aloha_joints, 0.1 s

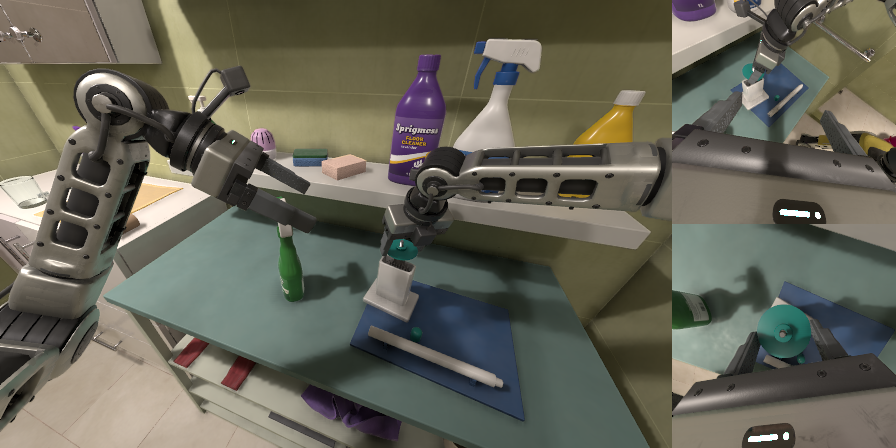R joints 105 31 -110 92 -93 64 -131, 545 -118 185, 34 8 -94, 23 -97 0, 70. L joints 57 30 -21 112 -87 92 -11, 422 66 358, 13 -81 -57, -98 -20 6, 110. Torso joints 421. Base. Camera 129 4 513, 84 4 -55, 5 -100 0
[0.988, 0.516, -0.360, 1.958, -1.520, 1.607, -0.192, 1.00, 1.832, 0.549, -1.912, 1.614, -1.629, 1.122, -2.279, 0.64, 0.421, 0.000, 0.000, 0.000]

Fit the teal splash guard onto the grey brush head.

[0.989, 0.516, -0.360, 1.957, -1.520, 1.607, -0.192, 1.00, 1.831, 0.549, -1.913, 1.615, -1.631, 1.121, -2.278, 0.83, 0.421, 0.000, 0.000, 0.000]
